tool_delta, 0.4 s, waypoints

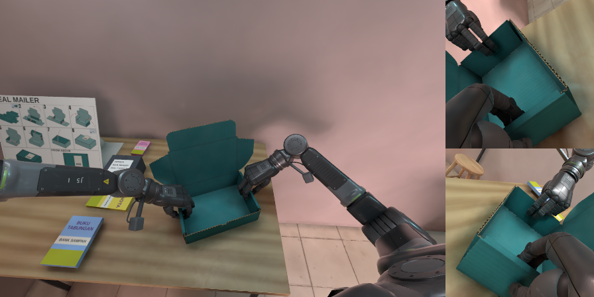R 100 563 375, -21 98 -6, -92 -22 -32, 7, tips 15 44 122, 24 66 124, 6 66 124, -10 44 57, -22 42 51. L -132 569 299, 0 100 1, -95 0 -31, 4, tips 15 -39 124, 24 -59 124, 6 -58 124, -10 -44 56, -22 -42 50. Base. Camera 612, 0 68 73, 100 0 0

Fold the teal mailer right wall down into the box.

R501498500478501500493t503523487i498489497m500489496r500500499l500500500 L502501507500501500496t502481493i499505498m499506498r500500501l501500501 B500500500
